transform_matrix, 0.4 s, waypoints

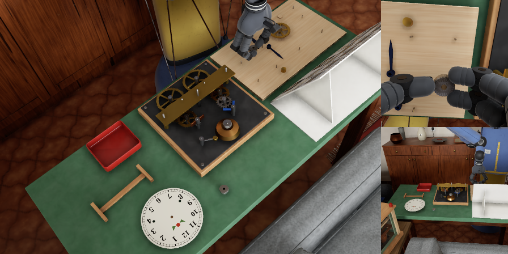R 605 -41 934, 0 -1 -100, 29 -96 1, 14, tips 0 -23 159, 15 14 161, -15 14 160. Camera 1396 -489 1929, -52 13 -84, 39 91 -10
matrix: 0.957 0.289 -0.004 0.605 0.289 -0.957 -0.006 -0.041 -0.006 0.005 -1.000 0.934; gripper: 0.014; thumb: 0.000 -0.023 0.159; index: 0.015 0.014 0.161; middle: -0.015 0.014 0.160

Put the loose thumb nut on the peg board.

matrix: 0.934 -0.357 -0.007 0.594 -0.357 -0.934 -0.001 0.034 -0.006 0.003 -1.000 0.914; gripper: 0.000; thumb: 0.000 -0.017 0.156; index: 0.015 0.010 0.159; middle: -0.015 0.007 0.157
